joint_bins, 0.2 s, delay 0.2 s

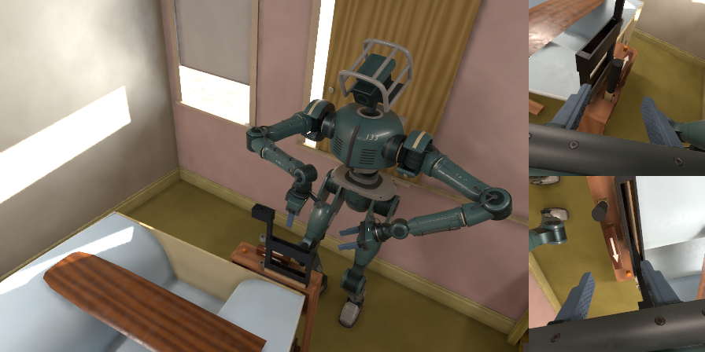R joints 90 18 -87 92 87 -100 154, 454 -48 955, 2 -13 -99, 98 18 -1, 60. L joints 96 69 -133 129 -139 0 -156, 371 122 887, 36 -79 -49, -91 -41 -1, 65. Torso joints 371. Base. Camera 1357 470 1873, -66 -48 -58, -61 79 4

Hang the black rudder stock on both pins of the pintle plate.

121 124 125 116 122 135 121 139 127 128 128 128 128 128 128 150 128 128 128 128
